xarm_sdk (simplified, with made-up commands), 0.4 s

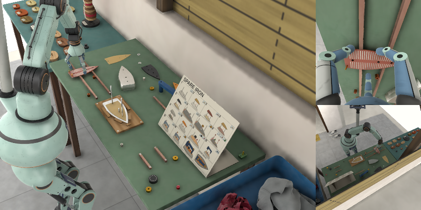R 357 392 35, 0 -1 -100, 86 -51 0, 84, tips 0 -45 147, 26 15 147, -64 37 147. Base. Camera -374 -1370 1246, 46 62 -63, 80 -60 0
arm.set_servo_cartesian([357.2, 392.2, 35.3, 179.8, 0.8, 59.4])
arm.set_gripper_position(500)
arm.move_thumb(0.0, -45.1, 146.6)
arm.move_index(26.0, 14.7, 146.6)
arm.move_middle(-64.4, 37.1, 146.8)
base.move(0.0, 0.0, 0.0)

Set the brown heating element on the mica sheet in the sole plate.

arm.set_servo_cartesian([357.0, 392.6, 20.2, 179.7, 0.3, 58.9])
arm.move_thumb(0.0, -45.5, 146.3)
arm.move_index(26.1, 14.8, 146.5)
arm.move_middle(-65.3, 37.9, 146.4)
